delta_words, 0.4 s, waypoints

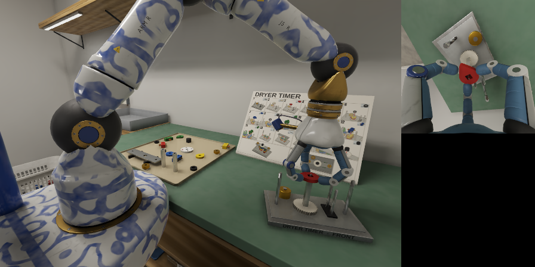R 251 223 377, -1 100 0, 97 1 26, 36, tips 0 -28 132, 22 11 132, -23 12 132. Base. Camera 320, 0 29 96, 100 0 0

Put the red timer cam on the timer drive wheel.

R down 4 close 3t500500501i498500499m502500499 B500500500
